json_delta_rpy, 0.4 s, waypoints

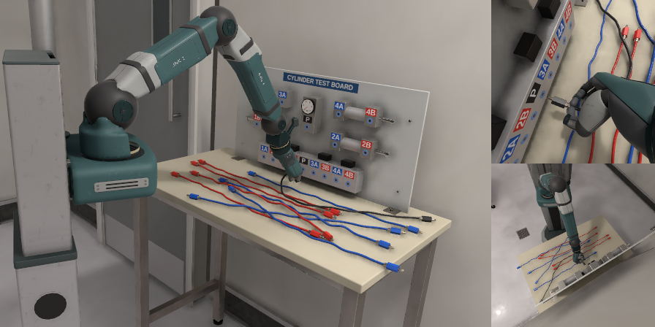R 671 213 893, 33 70 -64, 27 -71 -64, 0, tips 18 35 107, 19 51 108, 7 45 61. Base. Camera -114 -1030 1396, 42 85 -31, 90 -43 5

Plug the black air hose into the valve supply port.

{"arm": {"position": {"x": 10.5, "y": 1.4, "z": -6.5}, "rotation": {"roll": -1.0, "pitch": 2.2, "yaw": 0.6}, "thumb": {"thumb_x": 2.0, "thumb_y": 13.8, "thumb_z": -7.6}, "index": {"index_x": 3.1, "index_y": -12.6, "index_z": -8.6}, "middle": {"middle_x": 0.0, "middle_y": 0.0, "middle_z": 1.0}}}
